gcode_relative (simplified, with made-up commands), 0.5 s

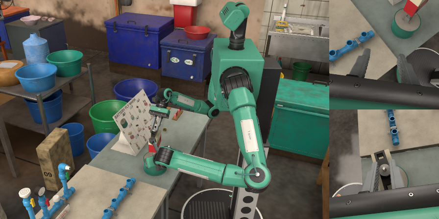R 459 38 298, 25 67 -70, 94 -35 1, 19. L 444 345 305, 30 -64 -70, -91 -42 -1, 50. Base. Camera 337 1480 1277, 4 -86 -51, -100 -5 0

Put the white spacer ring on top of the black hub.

T1 G91 G1 X-0.3 Y0.1 Z0.1 A0.0 B0.0 C0.0 S36.4
T2 G91 G1 X-0.4 Y0.0 Z0.2
